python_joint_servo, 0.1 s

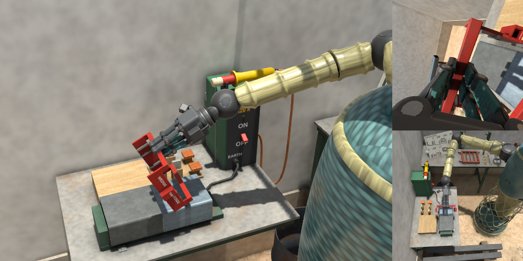R joints 83 59 77 110 -60 -14 45, 761 -124 283, 40 80 -46, -20 -41 -89, 17. Torso joints 767. Base. Camera -63 582 1049, 58 -61 -55, -73 -69 -1
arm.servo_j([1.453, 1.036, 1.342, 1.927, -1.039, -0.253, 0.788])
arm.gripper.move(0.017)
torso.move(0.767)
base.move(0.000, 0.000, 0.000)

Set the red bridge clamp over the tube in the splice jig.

arm.servo_j([1.429, 1.040, 1.352, 1.923, -1.030, -0.246, 0.758])
arm.gripper.move(0.001)
